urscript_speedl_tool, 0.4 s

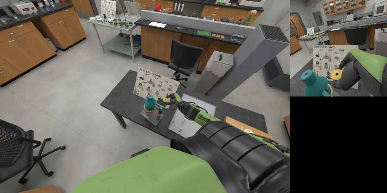R 151 592 374, -64 71 29, 40 -1 92, 17, tips 15 25 124, 15 69 125, 6 44 63, -10 42 56. Base. Camera 890, 0 83 56, 100 0 0

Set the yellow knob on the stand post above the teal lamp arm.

speedl(in_tool([0.034, -0.095, 0.004, 0.12, 0.03, -0.13]), a=5)
rq_move(251)
set_thumb([-0.003, 0.000, 0.002])
set_index([0.000, 0.000, 0.000])
set_middle([0.000, 0.002, 0.000])
set_ring([-0.003, 0.002, -0.002])
set_base([0.000, 0.000, 0.000])
